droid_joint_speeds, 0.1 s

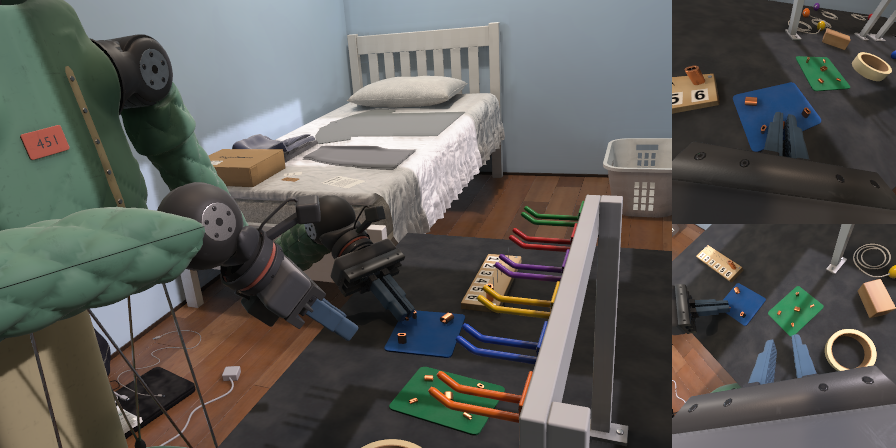R joints 80 59 -91 128 -118 48 -153, 677 -129 139, 42 50 -76, 77 -64 0, 23. L joints 3 21 -20 130 -160 63 4, 664 98 27, 75 -43 -50, -50 -87 -1, 5. Torso joints 595. Camera 988 -684 504, -44 82 -36, 89 43 -11

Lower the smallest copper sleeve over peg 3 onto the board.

[0.00, 0.00, 0.00, 0.00, 0.00, 0.00, 0.00, 0.79, 0.27, 0.26, -0.18, 0.10, 0.04, 0.23, -0.33, 0.94, 0.000]
